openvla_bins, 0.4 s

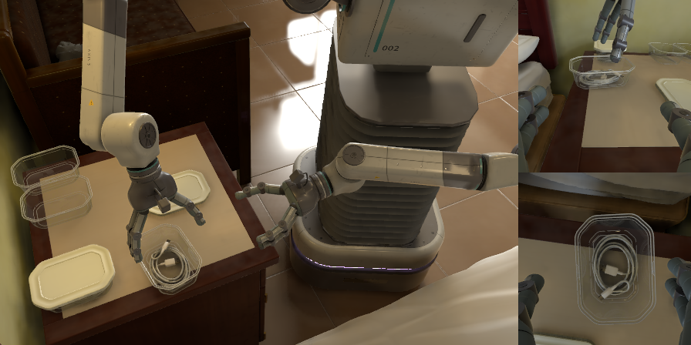R -184 128 939, 17 83 52, -82 42 -39, 126, tips 0 -73 146, 12 72 146, -12 72 146. L -14 96 1002, -91 41 -9, -37 -68 64, 118, tips 0 68 146, 12 -67 146, -12 -67 146. Camera 1424, 1 -68 -73

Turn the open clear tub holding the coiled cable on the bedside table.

121 159 149 128 128 128 255 128 128 128 128 128 128 128 128 128 128 128 128 128 128 128 239 128 128 128 128 128 128 128 128 128
